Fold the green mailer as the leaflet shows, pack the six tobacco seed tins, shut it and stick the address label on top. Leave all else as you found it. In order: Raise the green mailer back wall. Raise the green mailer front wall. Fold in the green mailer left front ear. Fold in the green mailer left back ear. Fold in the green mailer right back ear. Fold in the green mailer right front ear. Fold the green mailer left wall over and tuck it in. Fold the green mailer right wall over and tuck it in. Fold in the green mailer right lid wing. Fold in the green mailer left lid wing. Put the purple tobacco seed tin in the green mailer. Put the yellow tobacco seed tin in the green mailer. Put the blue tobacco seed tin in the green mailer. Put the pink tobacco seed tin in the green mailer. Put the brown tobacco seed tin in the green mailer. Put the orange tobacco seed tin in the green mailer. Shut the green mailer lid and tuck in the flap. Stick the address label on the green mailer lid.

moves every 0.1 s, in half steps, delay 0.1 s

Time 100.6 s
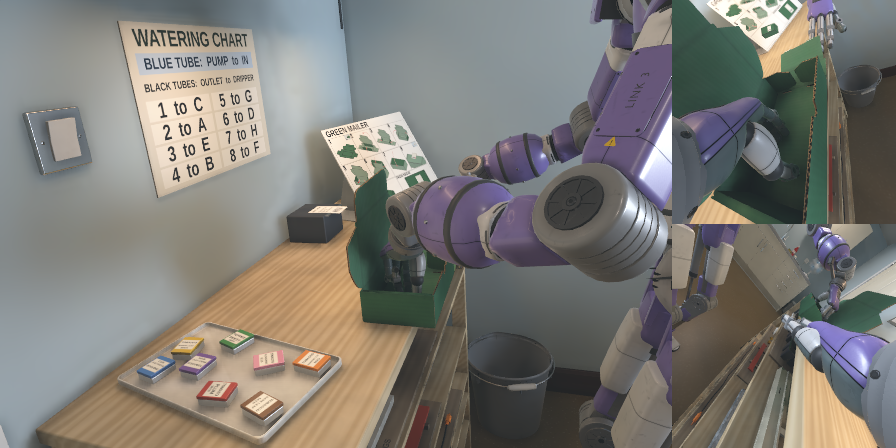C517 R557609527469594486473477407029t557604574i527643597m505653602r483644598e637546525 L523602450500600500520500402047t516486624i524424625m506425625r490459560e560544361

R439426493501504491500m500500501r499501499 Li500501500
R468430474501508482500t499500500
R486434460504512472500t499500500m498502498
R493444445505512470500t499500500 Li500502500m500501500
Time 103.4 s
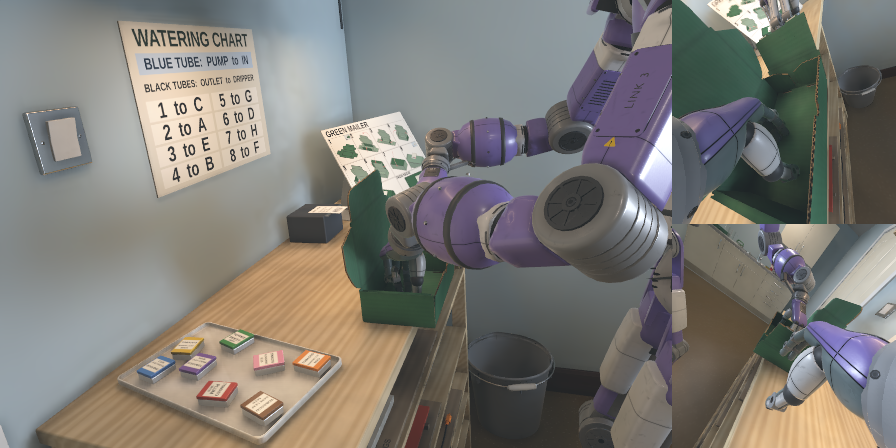C517 R546588505486593467465464413062t515506625i524582626m506584626r490540566e627546524 L523602450500600500520500402047t516486624i524423625m506426625r490458559e560544361

R489488483485498506500t500509500i500495500m500495500
R489488483485498506500t500503500i500496500m500497500
R488490481484498504500t501515498i499488499m500490498r500500497
R487492473484498504500t502529493i498484497m499485495 Lt500493500r500501501
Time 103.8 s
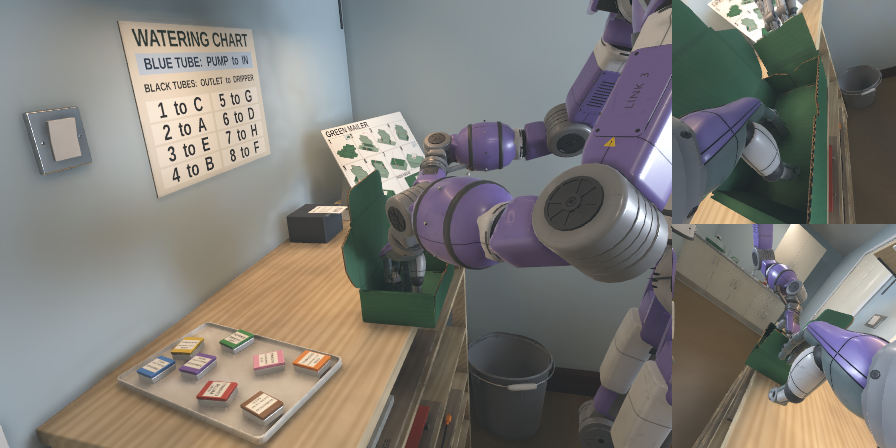C517 R544585500483588457468453417043t515517625i524575625m506575625r490540566e625547522 L523602450500600500520500402047t516486624i524423625m506426625r490458559e560544361

R480500452487500505500t500500499i500502500m500502500r500499500
R473510433489500505500t499489501m500510502r500500502
R472520431491500504500m501514503r500500502
R477526443494500502500m500509501
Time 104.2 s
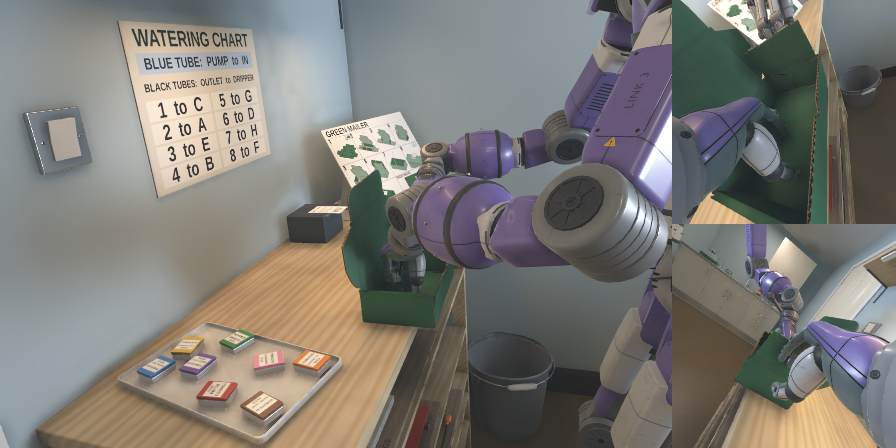C517 R538587487480583449471445422043t515517624i523574625m506577625r490540566e622550515 L523602450500600500520500402047t516487624i524424625m506426625r490459560e560544361

R480530452504500498500i500503500m500506501
R484528461513500495500i500504500
Ri500504500m500498500
R496506495i500503501m500496500
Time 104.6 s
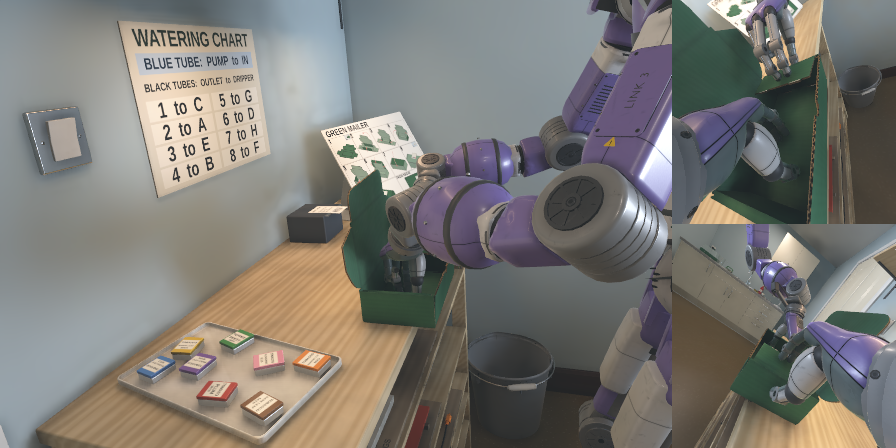C517 R536591480482586453470449419049t515516624i523578625m506582626r490540566e619552511 L523602450500600500520500402047t516486624i524423625m506426625r490459560e560544361

hold
Ri500499500m500495499
Rt501503500m500498499
R498506501509500496500t501515498i500492499m500493498r500500498
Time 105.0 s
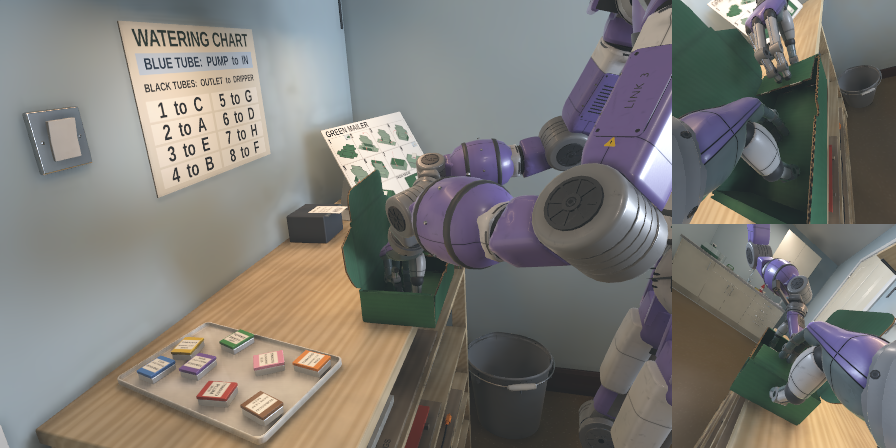C517 R536591480481586453470449419048t515516624i523578625m506579625r490540566e619552511 L523602450500600500520500402047t516486624i524423625m506426625r490459560e560544361

R497510497522500491500t501513499i500495500m500494499r500500497
R496514495533500486500t500506500i500497500m500496500
R497518493535500486500t500504500i500498500m500498500
R498520494536500488500t500502500
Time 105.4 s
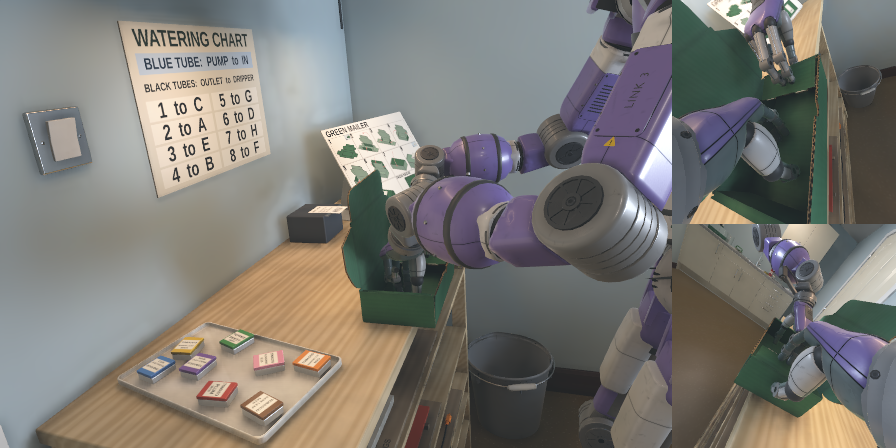C517 R536594481489595472466469411037t515523624i524574625m506575625r490540563e618550513 L523602450500600500520500402047t516487624i524424625m506426625r490459560e560544361

R497518499534500488500t500504500i500496500m500497500
R498518501531500487500t500505499m500497500
R499514503528500489500m500497500
R500510504522500491500t500504500i500497500m500497500
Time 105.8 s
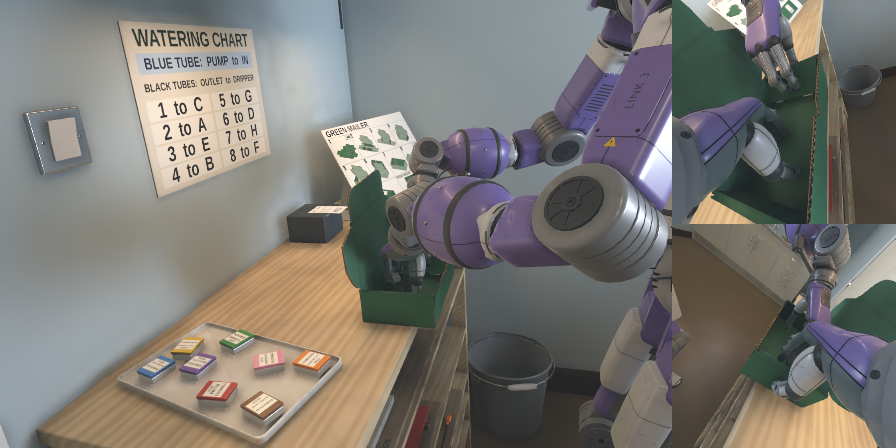C517 R536597481497600494465493407030t515527623i524571625m506572624r490540563e615549514 L523602450500600500520500402047t516486624i524424625m506426625r490459560e560544361

R502508504515500494500t500503500
R502506506t500503500m500498500
R503506507t500503500i500497500m500497500
R502504510494500502500
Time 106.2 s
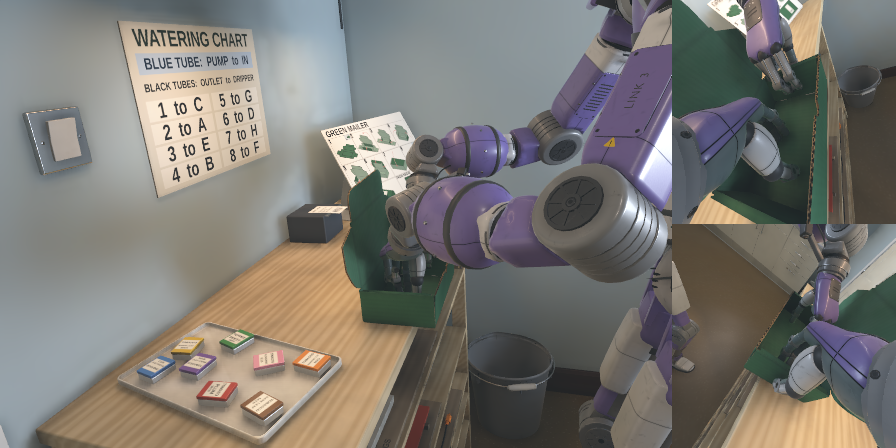C517 R537598482499600500465500406025t515530623i524570625m506570625r490540563e615548515 L523602450500600500520500402047t516486624i524424625m506426625r490459560e560544361

R502500510484500504500t500503499i500496499m500497499
R502498510477500507500t500503499i499495499m500496499
R501498508480500508500
Rt500503499i499495499m500496499
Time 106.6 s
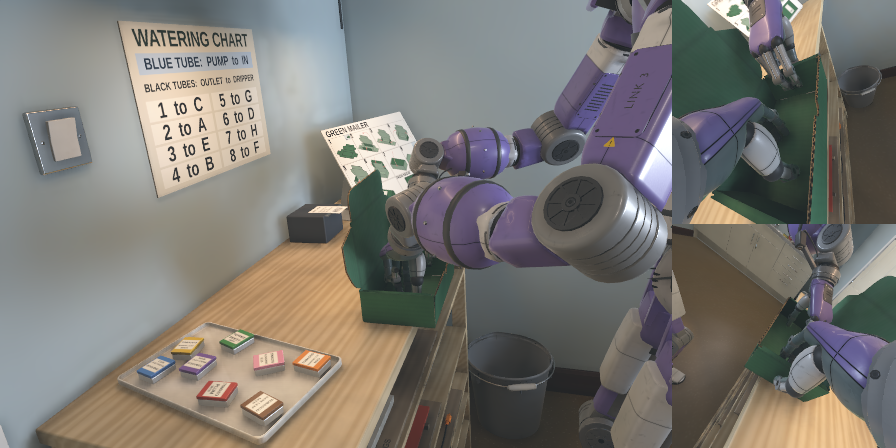C517 R537597483495599487465486407020t515533623i524569625m506569625r490540563e617549515 L523602450500600500520500402047t516486624i524424625m506426625r490459560e560544361

Rt500504499i500495499m500496499r500501499
R498500501t500504499i500494499m500495499 L498500501500500500500
Rt501505499i499494499
Rt501506499i499494499m499495499r500500499 Lm500499500
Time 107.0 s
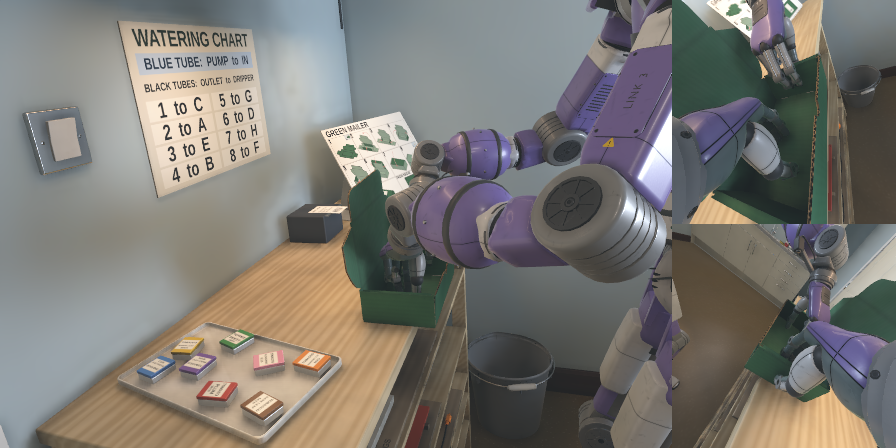C517 R537598483494599486465485408017t515534623i524566625m507566625r490541562e618549515 L522602450500600500520500402041t516481624i524425625m506426625r490459560e559544361

Rt501509498i499494499m499495499 L502502499t500498500
Rt501511497i499493498m500494498
Rt501512496i499492498m500493498r500500499 Lt499504501i500497501m500498501r500501506
R502502499496500500500t501513496 L503510497
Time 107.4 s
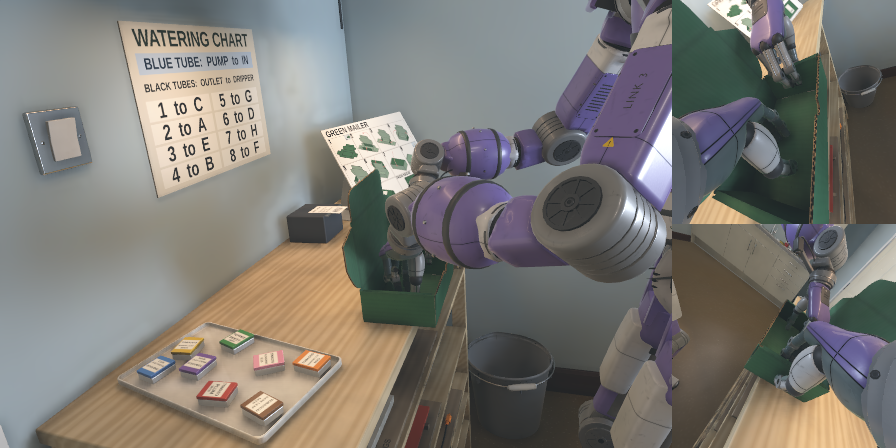C517 R537597483494599486465485407015t515535623i523565625m506565625r490541561e618549515 L522602450500600500520500402040t516480624i524425625m506424625r490459561e560544361

R504500500488500503500t502514495i499491498m500492497 L506520493t499505500
R503498503481500506500t502516495 L507522491499502498500i500499500m500499500
R502496506477500507500t502518494i499490498m499491497r500500499 Lt499505501
R500496504481500506500t502518493i499489496 Lt500506501
